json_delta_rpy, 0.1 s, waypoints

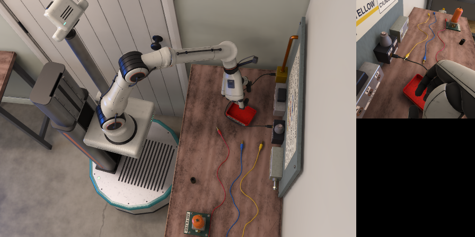R 639 288 102, 37 28 -88, 3 -96 -29, 12, tips 25 43 155, 25 91 157, 9 62 105, -14 57 94, -31 56 84. Base. Camera 727 -517 1739, -21 34 -92, 95 29 -11

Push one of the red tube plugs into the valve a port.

{"arm": {"position": {"x": -16.0, "y": -46.3, "z": -3.1}, "rotation": {"roll": -5.5, "pitch": 0.9, "yaw": -3.1}, "thumb": {"thumb_x": 0.1, "thumb_y": -0.1, "thumb_z": 0.0}, "index": {"index_x": -0.2, "index_y": 0.6, "index_z": -0.3}, "middle": {"middle_x": -0.1, "middle_y": 0.3, "middle_z": 0.4}, "ring": {"ring_x": -0.1, "ring_y": 0.3, "ring_z": -0.8}, "little": {"little_x": 0.3, "little_y": 0.0, "little_z": 0.0}}, "base": {"forward": -0.2, "left": 0.7, "turn_left": 0.0}}
